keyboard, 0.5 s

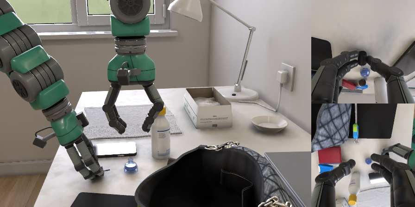R -48 243 623, 0 100 1, -100 0 8, 32, tips 0 -25 145, 12 24 146, -12 25 147. L -146 369 672, 42 91 5, -12 0 99, 13, tips 0 14 145, 12 -17 146, -12 -17 147. Camera 390, 0 30 95, 100 2 0

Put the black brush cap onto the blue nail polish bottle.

R> x1 L> d1 r23 w1 k2 q1 x13 thumb 0 2 0
